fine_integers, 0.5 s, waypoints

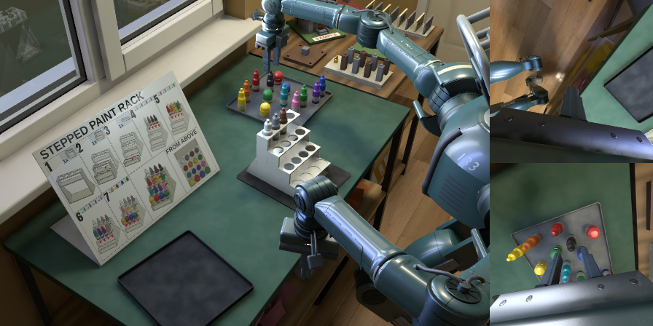R 452 -650 867, 1 1 -100, -65 -76 -2, 36. L 429 163 883, 0 0 -100, 96 -27 0, 0. Base. Camera 564 838 1766, -1 -75 -66, -100 2 0
45236,-65049,86656,-29319,10866,-120,3622,42873,16337,88344,25037,18937,25,0,0,0,0

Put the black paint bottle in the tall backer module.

45422,-65049,83543,-29338,10883,-170,3622,42865,16337,88338,25039,18936,20,0,-9,-10,-4
